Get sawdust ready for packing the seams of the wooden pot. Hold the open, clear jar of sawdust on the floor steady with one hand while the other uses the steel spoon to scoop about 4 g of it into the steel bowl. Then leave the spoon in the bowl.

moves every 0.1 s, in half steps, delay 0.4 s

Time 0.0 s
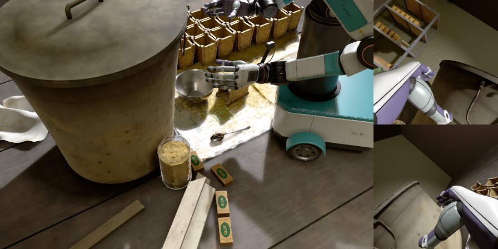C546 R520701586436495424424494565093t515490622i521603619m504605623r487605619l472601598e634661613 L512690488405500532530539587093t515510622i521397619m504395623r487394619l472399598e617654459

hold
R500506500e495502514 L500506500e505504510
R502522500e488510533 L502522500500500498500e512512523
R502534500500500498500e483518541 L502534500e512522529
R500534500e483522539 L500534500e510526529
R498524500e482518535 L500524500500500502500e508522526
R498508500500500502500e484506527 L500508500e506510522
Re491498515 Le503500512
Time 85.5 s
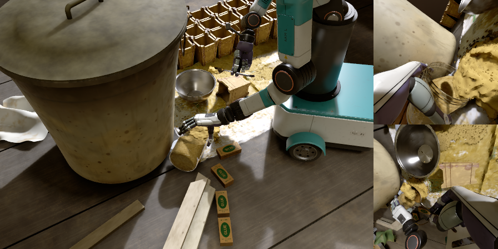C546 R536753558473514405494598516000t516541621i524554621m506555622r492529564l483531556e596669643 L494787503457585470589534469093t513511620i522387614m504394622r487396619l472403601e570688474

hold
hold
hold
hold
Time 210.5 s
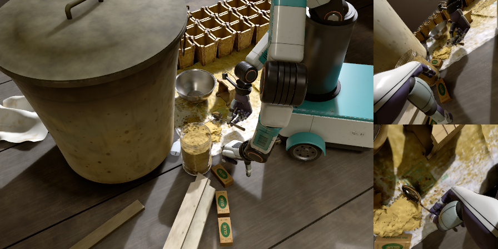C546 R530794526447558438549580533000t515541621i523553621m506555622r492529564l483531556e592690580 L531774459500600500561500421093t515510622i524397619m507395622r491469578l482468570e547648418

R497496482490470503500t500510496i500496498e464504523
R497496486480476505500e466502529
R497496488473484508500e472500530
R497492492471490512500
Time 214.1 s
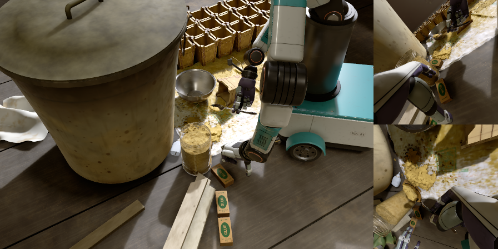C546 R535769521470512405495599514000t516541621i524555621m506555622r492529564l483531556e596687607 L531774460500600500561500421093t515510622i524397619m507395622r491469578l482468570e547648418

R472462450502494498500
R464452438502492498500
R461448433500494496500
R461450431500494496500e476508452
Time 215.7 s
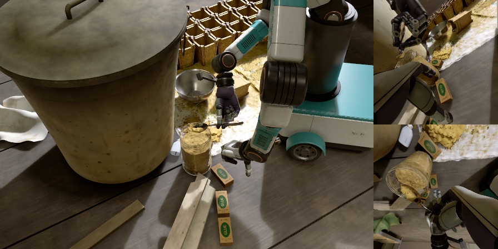C546 R517744478481509402532595503000t515541621i524553621m506555622r492529564l483531556e574690578 L531774460500600500561500421093t515510622i524397619m507395622r491469578l482468570e547648418

R482496505486510469500e461492511
R484494505486510469500e465490509
R484494503486510469500e468490504
R484496503484510467500e470492500
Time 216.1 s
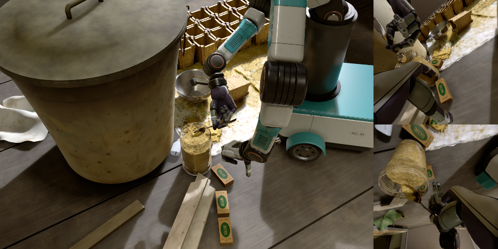C546 R513743476476504403555583490000t515541621i523554621m506555622r492529564l483531556e563689580 L531774459500600500561500421093t515510622i524397619m507395622r491469578l482468570e547648418

R484494503484510467500e472492498
R484494503486510469500e474490496
R484494501486510469500e475490492
R484494501486510467500e477490490
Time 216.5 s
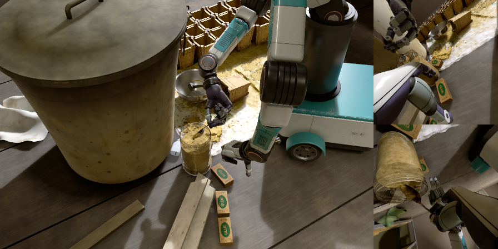C546 R509742478469500405572566476000t515541621i523554621m506555622r492529564l483531556e555687582 L531774460500600500561500421093t515510622i524397619m507395622r491469578l482468570e547648418

R486494501486510471500e481492487
R486494503488508475500e487492489
R490496503491506481500e491496491
R494494502495504488500e494498498
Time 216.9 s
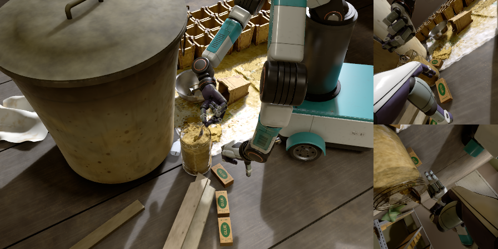C546 R505741478461498408583543464000t515541621i523553621m506555622r492529564l483531556e549685581 L531774459500600500561500421093t515510622i524397619m507395622r491469578l482468570e547648418

R502492502500498500500
R508486503503492512500
R514480503506488522500
R518476505508484527500
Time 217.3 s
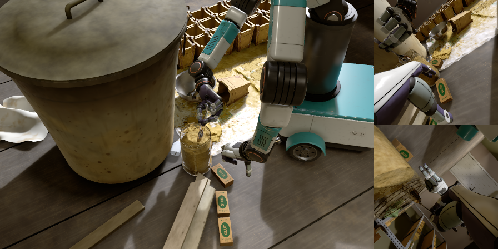C546 R502740479455498411587522456000t515541621i523553621m506555622r492529564l483531556e546684579 L531774459500600500561500421093t515510622i524397619m507395622r491469578l482468570e547648418

R520472505508482529500
R521472507510482531500
R523480518512480529500e474486550
R526490530514480529500e472482556
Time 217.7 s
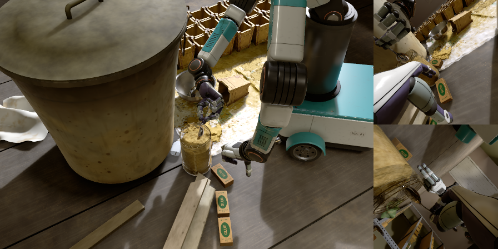C546 R503737479459497409587529460000t515541621i523553621m506555622r492529564l483531556e545684583 L531774459500600500561500421093t515510622i524397619m507395622r491469578l482468570e547648418

R527502544518482527500
R528508554520484527500
R528512558520484527500
R528516556520484525500
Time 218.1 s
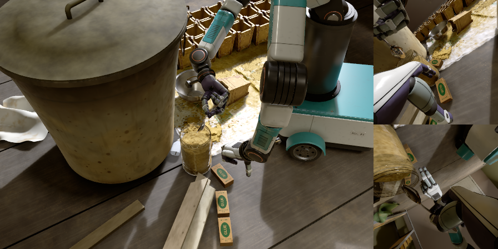C546 R509732481474497404583551476000t515541621i523553621m506555622r492529564l483531556e541682593 L531774459500600500561500421093t515510622i524397619m507395622r491469578l482468570e548648418

R526524556524488524500t500510496
R524534554526496526500
R519546549524504524500
R515550541522510521500e554524520
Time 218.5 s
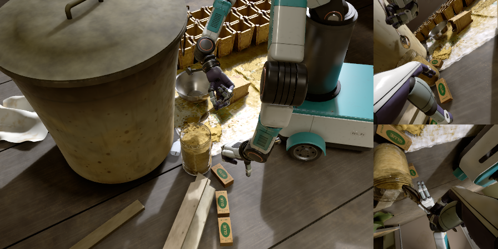C546 R515734492486507401572570494000t515541621i523553621m506555622r492529564l483531556e536677606 L531774459500600500561500421093t515510622i524397619m507395622r491469578l482468570e547648418

R511554537523514520500e623562505
R509564541525518520500e653568487
R507570546526522520500e646554473
R507570544526522520500e630538464
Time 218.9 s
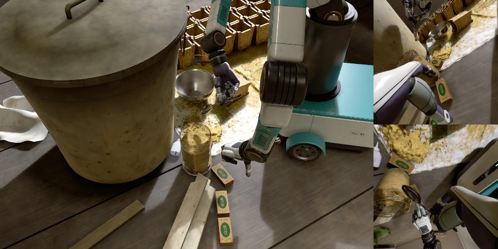C546 R520742504486522404557581511000t515541621i523553621m506555622r492529564l483531556e534673615 L531774460500600500561500421093t515510622i524397619m507395622r491469578l482468570e547648418

R509576543527516518500e607528452
R507586544529510514500e584520440
R505592542529504506500e555516432
R505594536528500498500e521512432
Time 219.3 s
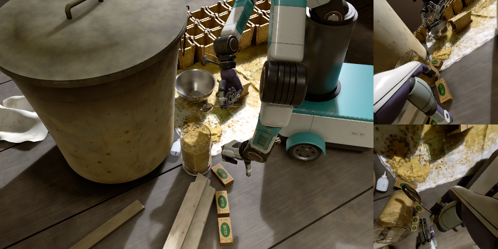C546 R522756513470535411547586519000t515541621i523553621m506555622r492529564l483531556e562685614 L531774460500600500561500421093t515510622i524397619m507395622r491469578l482468570e547648418

R506588526522498496500
R505576514514498497500
R500560504508496497500
R498546494502494498500
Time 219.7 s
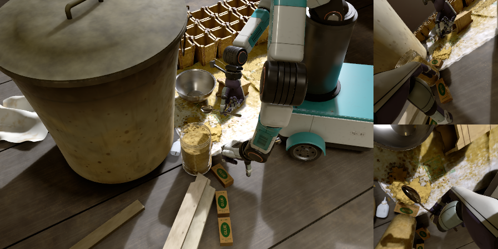C546 R522775523460549422540586533000t515541621i523553621m506555622r492529564l483531556e580690602 L531774459500600500561500421093t515510622i524397619m507395622r491469578l482468570e547648418

R497526488500486500500
R497508482500474500500
R494498478498468500500
R494496474494468500500
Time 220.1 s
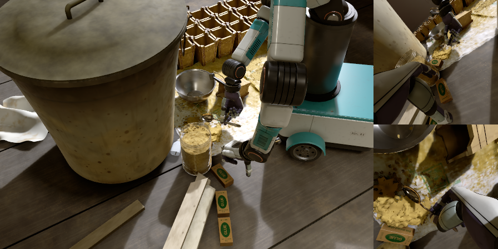C546 R523792527463558427541580543000t515541621i523553621m506555622r492529564l483531556e576691592 L531774459500600500561500421093t515510622i524397619m507395622r491469578l482468570e547648418

R497496480484476503500e464494503
R497494486472486504500e475494512
R497492492467494508500e495500514 L500500500
R498488494469498514500e511502515
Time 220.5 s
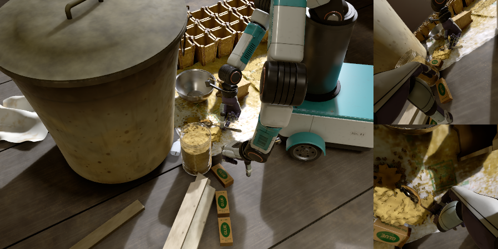C546 R523796524473558423534581548000t515541621i523553621m506555622r492529564l483531556e568690587 L531774459500600500561500421093t515510622i524397619m507395622r491469578l482468570e547648418

R500482498473502522500
R502476498476504528500 L498498502
R508460503482504525500
R515440507488502523500
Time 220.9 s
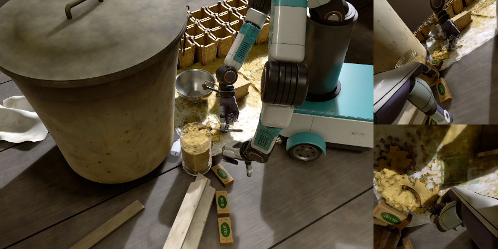C546 R522794518484541410524590537000t515541621i523553621m506555622r492529564l483531556e564690588 L532774459500600500561500421093t515510622i524397619m507395622r491469578l482468570e548648418

R519426509489498519500
R521422511491498517500
R515436509495498512500
R510456505497498508500
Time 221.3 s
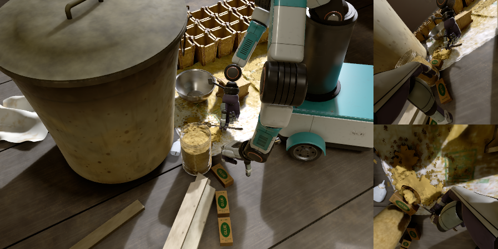C546 R523788518477522405508598520000t515541621i523553621m506555622r492529564l483531556e572690594 L531774460500600500561500421093t515510622i524397619m507395622r491469578l482468570e547649418

R506476502
hold
R500498500498500500500
hold
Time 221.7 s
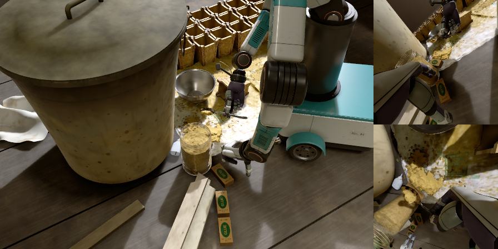C546 R526772521476514404495599515000t515541621i523553621m506555622r492529564l483531556e584689607 L531774460500600500561500421093t515510622i524397619m507395622r491469578l482468570e547649418

R500500500
hold
hold
hold
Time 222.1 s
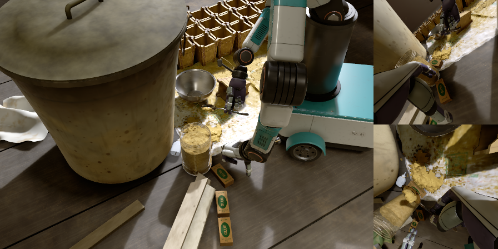C546 R527769521476512404494599514000t515541621i523553621m506555622r492529564l483531556e586688608 L531774460500600500561500421093t515510622i524397619m507395622r491469578l482468570e547648418

hold
hold
R495486482
R491472465
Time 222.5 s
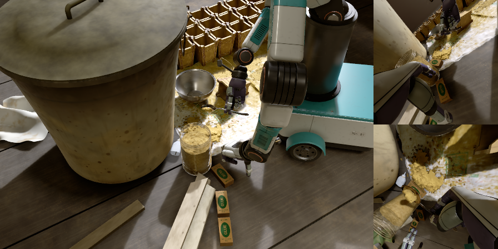C546 R527769521476512404494599514000t515541621i523553621m506555622r492529564l483531556e586688609 L531774460500600500561500421093t515510622i524397619m507395622r491469578l482468570e547648418

R488458447500498498500
R487450435502498496500
R483446429502498496500t502510496
R483448427500498494500
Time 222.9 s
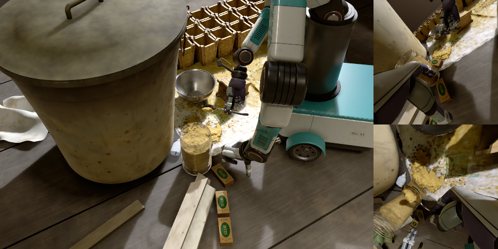C546 R527769521476512404494599514000t515541621i523553621m506555622r492529564l483531556e586688608 L531774459500600500561500421093t515510622i524397619m507395622r491469578l482468570e547648418

R483452427497500488500
R483456429495500482500
R483464431492500476500e462502451
R485470431490500471500e454500449
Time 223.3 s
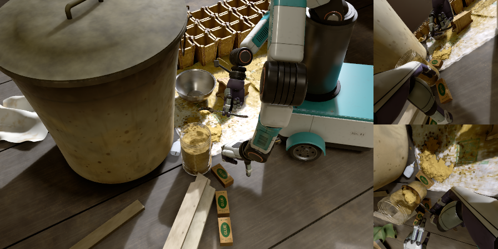C546 R524758506478513403496599514000t515541621i523553621m506555622r492529564l483531556e589690597 L531774460500600500561500421093t515510622i524397619m507395622r491469578l482468570e547648418

R483474433490500467500e446500452
R482478439490500465500e435498464 L498500500
R481484457488504467500e437496484
R485488479488506467500e446496498 L500498500
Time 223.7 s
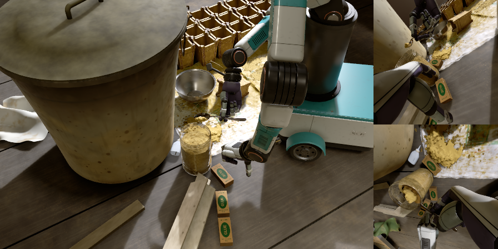C546 R520749490480512403509599510000t515541621i523553621m506555622r492529564l483531556e585691585 L531774459500600500561500421093t515510622i524397619m507395622r491469578l482468570e548648418

R484492495486508467500e453496511
R484494501486510469500e455494515
R484496503486510469500e457494517
R484496503486508469500e459494513
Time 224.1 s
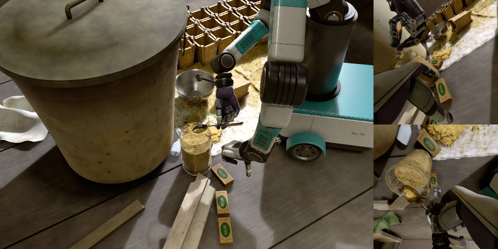C546 R517745478481509402531595503000t515541621i523553621m506555622r492529564l483531556e573690578 L531774460500600500561500421093t515510622i524397619m507395622r491469578l482468570e548649418

R484496505486508469500e461492511
R484494505486510469500e465490509
R484496503486510469500e468492504
R486496503484510469500e470492500
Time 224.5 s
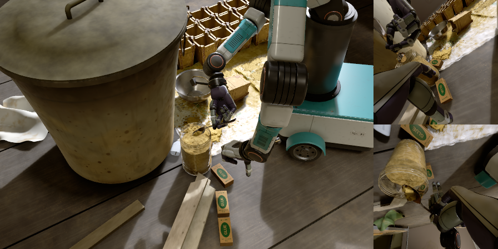C546 R512743477475504403556582489000t515541621i523553621m506555622r492529564l483531556e563689580 L531774460500600500561500421093t515510622i524397619m507395622r491469578l482468570e547648418

R484494503484510469500e472490498
R482494503486510469500e474490496
R484494501486510467500e483494489
R484492501486510469500e495496480
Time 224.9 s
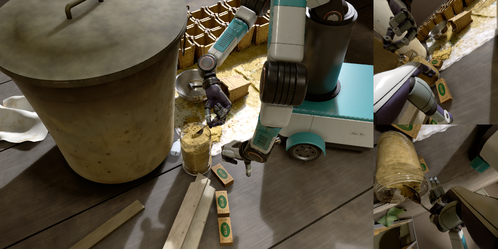C546 R508742478468500405573565476000t515541621i523553621m506555622r492529564l483531556e555687582 L531774460500600500561500421093t515510622i524397619m507395622r491469578l482468570e547648418

R486494501488510471500
R488496503488508475500
R492496501491506483500
R496496502495504490500
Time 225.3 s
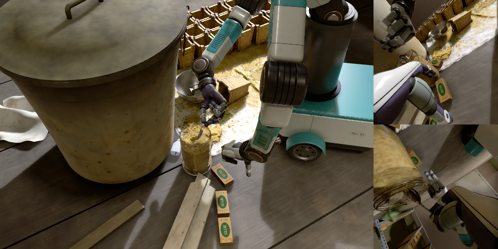C546 R505741478461498408583542463000t515541621i523553621m506555622r492529564l483531556e550685581 L531774460500600500561500421093t515510622i524397619m507395622r491469578l482468570e547648418

R500492502500498500500
R506486504503492512500
R514480503506488522500
R518476505508484526500
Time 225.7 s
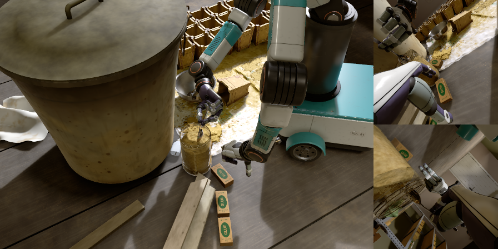C546 R502740479455498411587522455000t515541621i523553621m506555622r492529564l483531556e549685576 L531774459500600500561500421093t515510622i524397619m507395622r491469578l482468570e547648418

R520472505508482529500
R521472507510482529500
R523480516512482529500
R524490528514482529500
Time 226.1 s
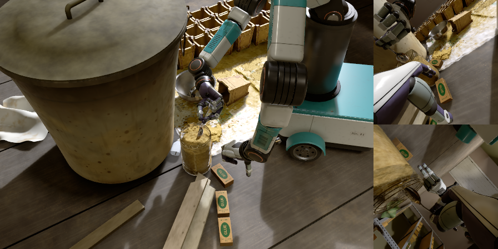C546 R503737479459497409587529460000t515541621i523553621m506555622r492529564l483531556e549685580 L531774460500600500561500421093t515510622i524397619m507395622r491469578l482468570e547648418

R527502542516482527500e484490559
R528508552518482525500
R528512556520484525500 L500498500
R530514554520484527500t501510497i500496499
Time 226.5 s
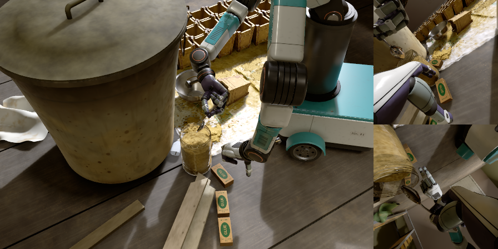C546 R508732481473497404583551475000t515541621i523553621m506555622r492529564l483531556e548685590 L531774460500600500561500421093t515510622i524397619m507395622r491469578l482468570e547648418

R528520556522488527500
R526532556524492526500 L498500500
R524548554524500524500
R524560550524506524500
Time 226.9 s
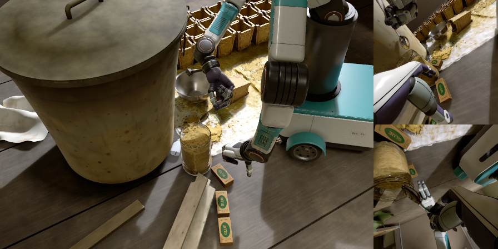C546 R515734492485506401573568494000t515541621i523553621m506555622r492529564l483531556e546683603 L532774459500600500561500421093t515510622i524397619m507395622r491469578l482468570e548648418

R523566546524510524500e559516516
R519570545524514524500e592528499
R519576545524514524500e609532484
R517580547524514524500e608528472
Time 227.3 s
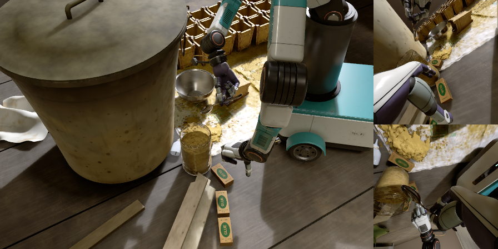C546 R520740502489519402559580509000t515541621i524554621m506555622r492529564l483531556e547680614 L531774460500600500561500421093t515510622i524397619m507395622r491469578l482468570e547648418

R513584547523510518500e595522461
R511588543521506513500e575518449
R507594538519502509500e550514440
R504594532516500505500e526512436
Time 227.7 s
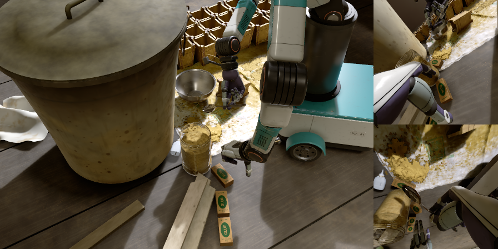C546 R524756513476533408545587520000t515541621i524554621m506555622r492529564l483531556e565685614 L531774459500600500561500421093t515510622i524397619m507395622r491469578l482468570e547648418

R505582518510500501500e498508442
R502570502506498502500e474506450
R492550478504492502500e454504449
R487530453502484500500
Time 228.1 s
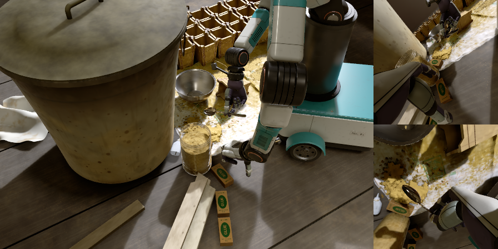C546 R526778524467544417534588533000t515541621i524554621m506555622r492529564l483531556e580689604 L531774459500600500561500421093t515510622i524397619m507395622r491469578l482468570e547648418

R479512435498480500500
R483502431496478502500
R491496455487488509500
R499494480475502516500
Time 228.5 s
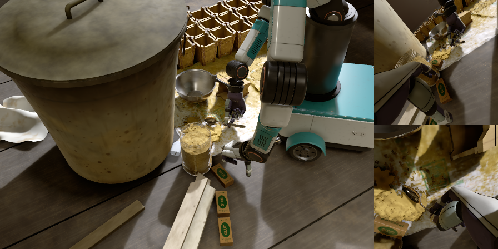C546 R527794525469548418532587538000t515541621i524554621m506555622r492529564l483531556e576691593 L531774459500600500561500421093t515510622i524397619m507395622r491469578l482468570e547648418

R502494498473508518500
R500490498477506520500
R502486500481504521500
R504482500482504525500
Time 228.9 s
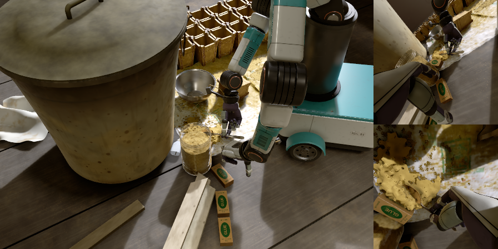C546 R524795511478542412524590537000t515541621i524554621m506555622r492529564l483531556e566690581 L531774459500600500561500421093t515510622i524397619m507395622r491469578l482468570e547648418

R502470506486502525500
R509448511491498519500e545504569
R515430517495494512500e532500610
R523422514495492508500e531492602
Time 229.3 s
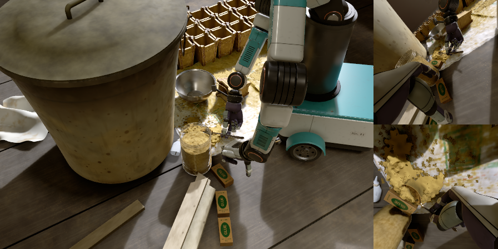C546 R524792510470522407511597520000t515541621i524554621m506555622r492529564l483531556e570690582 L531774459500600500561500421093t515510622i524397619m507395622r491469578l482468570e547648418

R519426513496494506500e541490569
R515444509498496504500
R506466506498498504500
R502486504
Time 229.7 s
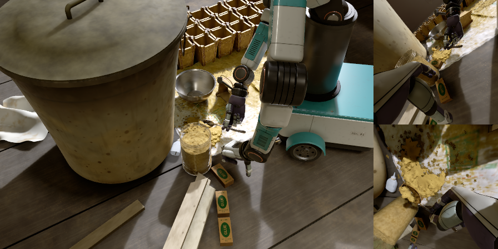C546 R525782513468511406498599513000t515541621i524554621m506555622r492529564l483531556e579691594 L531774460500600500561500421093t515510622i524397619m507395622r491469578l482468570e547648418

R500496502
hold
R500498500
Rt501510495i498495498
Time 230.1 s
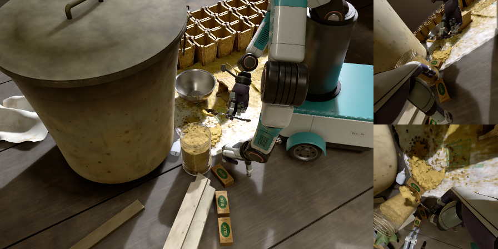C546 R529770515471509405494599511000t515541621i524554621m506555622r492529564l483531556e587689603 L531774459500600500561500421093t515510622i524397619m507395622r491469578l482468570e548648418

hold
hold
hold
Ri499493498
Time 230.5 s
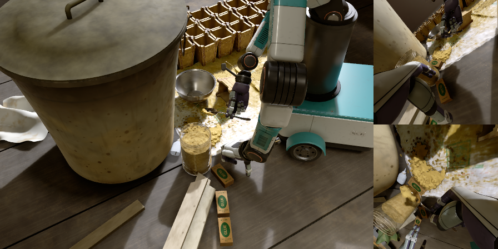C546 R529769515471508405493599511000t515541621i524554621m506555622r492529564l483531556e587689604 L531774460500600500561500421093t515510622i524397619m507395622r491469578l482468570e547648418

hold
hold
hold
hold
